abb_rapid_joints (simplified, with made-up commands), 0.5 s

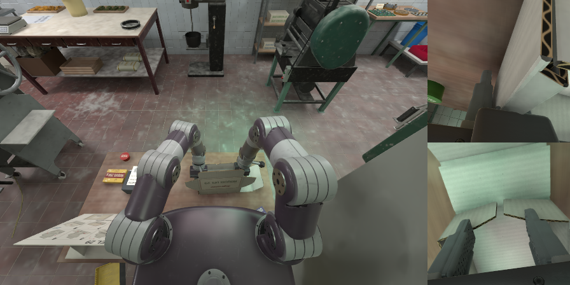R joints -7 31 62 75 0 12 -88, 390 -152 81, 1 0 -100, -100 -7 -1, 60. L joints -16 72 19 74 9 46 14, 335 84 34, -53 3 -85, 8 -99 -9, 18. Torso joints 883. Base. Head 0 54. Camera 10 -3 909, 58 0 -81, 0 -100 0
T_ROB_R: MoveAbsJ [-6.5,30.9,61.6,75.0,0.2,11.8,-87.8], v10, fine, tool0;
T_ROB_R: g_MoveTo 60.2;
T_ROB_L: MoveAbsJ [-15.6,72.3,19.1,74.2,8.9,46.5,13.6], v10, fine, tool0;
T_ROB_L: g_MoveTo 18.1;
Set_torso [883.0];
Set_base [0.0,0.0,0.0];
Set_head [0.0,54.4];

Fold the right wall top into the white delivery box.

T_ROB_R: MoveAbsJ [-6.7,32.3,61.6,74.1,-0.3,11.9,-87.2], v20, fine, tool0;
T_ROB_R: g_MoveTo 61.9;
T_ROB_L: MoveAbsJ [-15.3,76.0,18.0,71.0,7.1,49.3,15.2], v30, fine, tool0;
T_ROB_L: g_MoveTo 15.5;
Set_torso [881.1];
Set_base [0.1,0.0,0.0];
Set_head [-0.1,54.3];
